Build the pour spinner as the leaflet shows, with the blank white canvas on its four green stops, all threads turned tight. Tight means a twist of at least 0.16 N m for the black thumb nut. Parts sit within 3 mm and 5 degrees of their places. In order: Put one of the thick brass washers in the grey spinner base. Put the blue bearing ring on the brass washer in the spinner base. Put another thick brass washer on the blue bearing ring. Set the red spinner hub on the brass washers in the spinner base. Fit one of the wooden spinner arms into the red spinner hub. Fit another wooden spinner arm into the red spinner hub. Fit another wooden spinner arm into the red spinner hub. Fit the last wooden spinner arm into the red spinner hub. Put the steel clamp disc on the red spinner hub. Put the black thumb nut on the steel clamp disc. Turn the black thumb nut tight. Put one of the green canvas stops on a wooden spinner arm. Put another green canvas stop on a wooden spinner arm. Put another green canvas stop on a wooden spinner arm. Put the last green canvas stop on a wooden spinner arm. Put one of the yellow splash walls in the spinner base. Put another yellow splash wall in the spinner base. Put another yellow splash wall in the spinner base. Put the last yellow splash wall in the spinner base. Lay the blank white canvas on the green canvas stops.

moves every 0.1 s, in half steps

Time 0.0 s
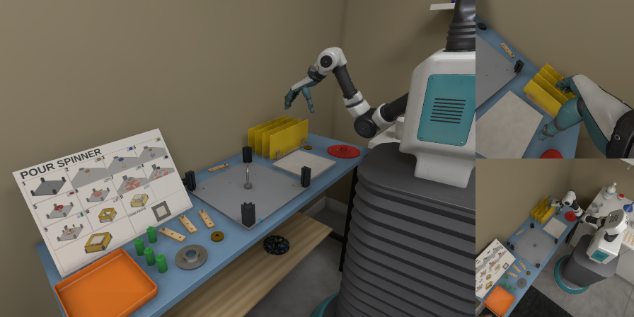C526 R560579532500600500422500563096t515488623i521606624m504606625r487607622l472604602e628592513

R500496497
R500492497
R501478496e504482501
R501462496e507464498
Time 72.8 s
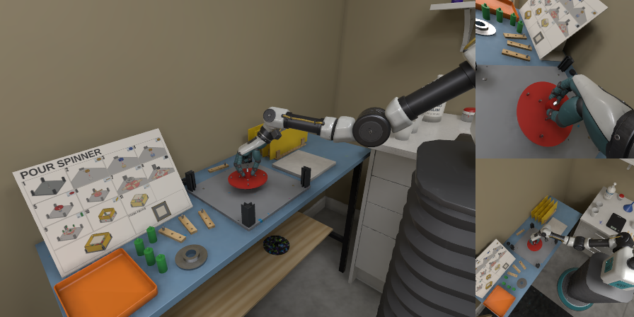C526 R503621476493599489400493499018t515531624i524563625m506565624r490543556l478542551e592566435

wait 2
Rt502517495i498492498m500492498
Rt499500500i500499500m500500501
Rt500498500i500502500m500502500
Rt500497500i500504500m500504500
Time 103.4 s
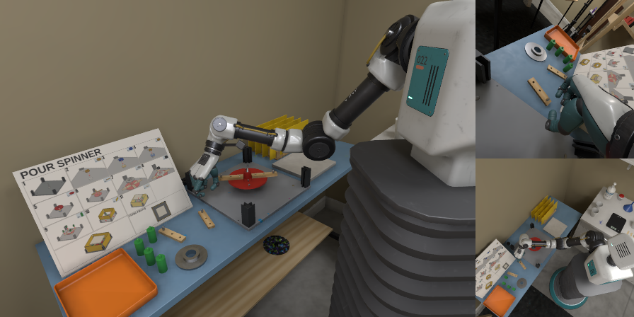C526 R471624447500600500436500423017t517525607i517569608m506544574r490540566l479539560e561580448

B470483504
B479488503
B489494502
hold
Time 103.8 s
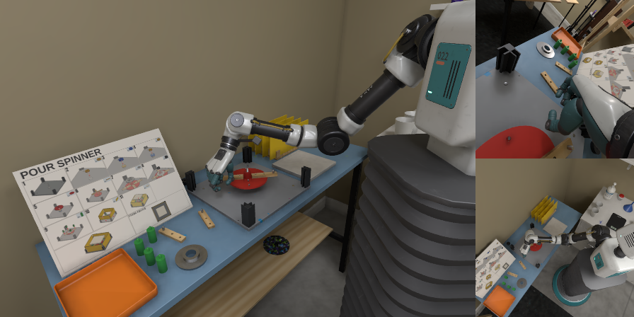C526 R481623452499600500437499422017t517524607i517569608m506544574r490540566l479539560e569579452

hold
hold
hold
hold
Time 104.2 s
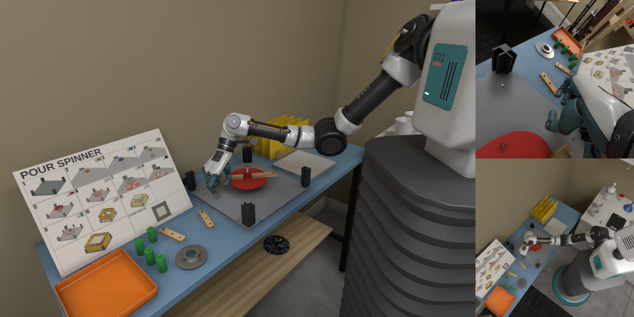C526 R479624451500600500437500422017t517524607i517569608m506544574r490540566l479539560e569579452

hold
hold
hold
hold
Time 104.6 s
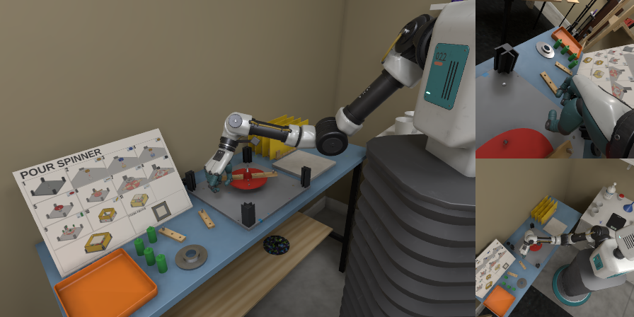C526 R480624452500600500437500422017t517524607i517569608m506544574r490540566l479539560e569579452

hold
R490504483500510500500
R479514467500520500500
R471520454500526500500
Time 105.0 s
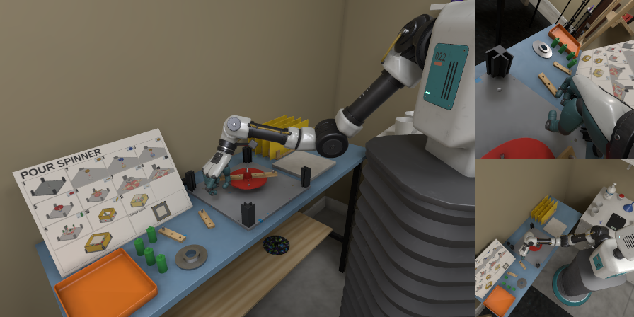C526 R477626449500600500432500427017t517524607i517569608m506544574r490540566l479539560e568580449

R468520449502530501500
R464522447502532501500
R467522451502530501500
R470520456500528500500
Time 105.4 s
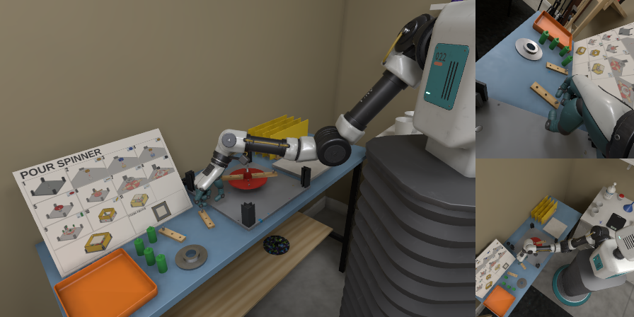C526 R471630440500600500419500441017t517524607i517569608m506544574r490540566l479539560e566581437

R475516462502522501500
R486506478502514501500
R497500490
hold
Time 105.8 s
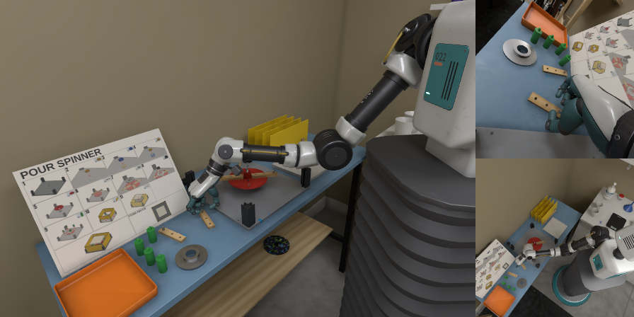C526 R466633433500600500412500453017t517524607i517569608m506544574r490540566l479539560e564581431

hold
hold
hold
R504494498
R506492499
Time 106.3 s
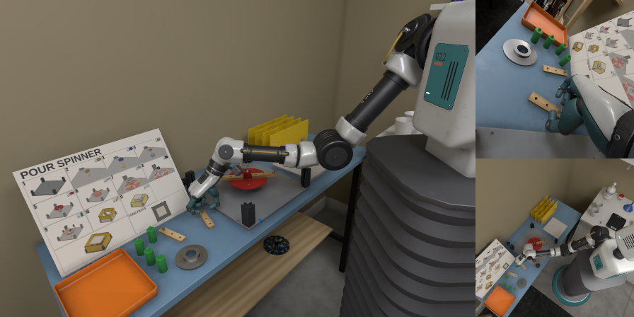C526 R466633433500600500412500453017t517524607i517569608m506544574r490540566l479539560e564581431

hold
hold
R503496500
hold
R502498497
